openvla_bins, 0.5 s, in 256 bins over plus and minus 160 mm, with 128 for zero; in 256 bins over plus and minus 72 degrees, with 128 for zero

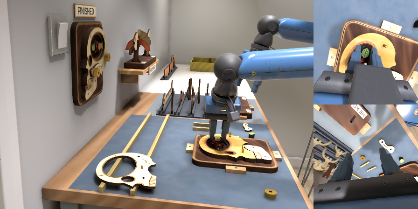R 327 -68 1222, -29 93 23, 68 37 -64, 62. L 180 90 983, -2 82 57, 100 4 -3, 24. Camera 371, 3 -97 -25

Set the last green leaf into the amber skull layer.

124 170 71 117 126 127 86 101 110 88 115 104 132 64
